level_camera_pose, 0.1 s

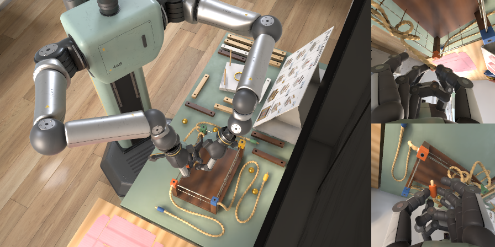R -69 1254 598, 24 97 4, -15 0 99, 11, tips 0 -14 144, 23 24 147, 0 14 148, -23 -21 97. L -34 1247 610, -60 78 -17, 30 3 -95, 14, tips 0 16 145, 23 -57 147, 0 -16 147, -23 22 98. Base. Camera 1442, -5 85 52, 100 6 0
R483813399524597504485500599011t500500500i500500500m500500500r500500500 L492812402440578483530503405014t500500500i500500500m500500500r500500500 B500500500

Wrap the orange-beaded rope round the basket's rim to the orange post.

R483813399524597504485500599000t500506498m500491497 L492812403440578483530503405012t500497500i500500501m500504500r500500501
